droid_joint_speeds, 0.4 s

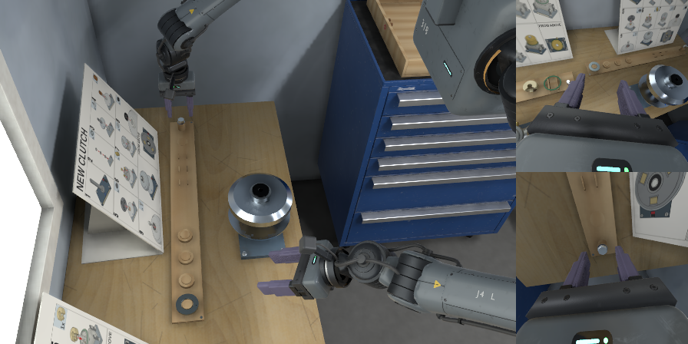R joints 81 22 -132 45 -49 23 -145, 606 -330 79, 0 1 -100, 100 1 0, 48. L joints 58 84 -111 128 16 -23 -114, 424 287 215, 75 -33 -57, -41 -91 0, 60. Torso joints 649. Base. Camera 526 782 1073, -9 -65 -75, -99 10 3

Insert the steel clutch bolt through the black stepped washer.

[-0.06, -0.05, -0.04, -0.11, 0.04, 0.06, -0.05, 0.57, 0.00, 0.01, 0.00, 0.00, 0.00, 0.00, 0.00, 0.36, -0.001, 0.000, 0.000, 0.000]
